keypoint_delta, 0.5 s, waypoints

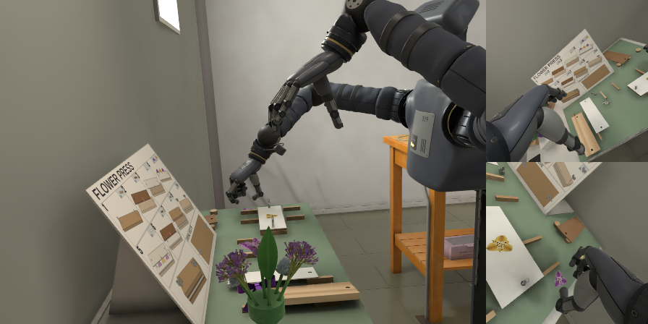R -22 390 1180, 0 100 0, -91 0 -42, 29, tips 16 16 107, 16 78 107, 6 44 74, -10 40 66, -22 39 59. L 114 102 750, 0 100 0, 100 0 -3, 96, tips 15 12 123, 21 -106 124, 4 -106 125, -13 -107 122, -28 -104 102. Base. Camera 423, -2 21 98, 100 8 0

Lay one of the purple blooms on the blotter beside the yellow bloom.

R502530500504499502496500497t500500500i500500500m500500499r500500500l500500500 L500500500499500500499500500 B500500500
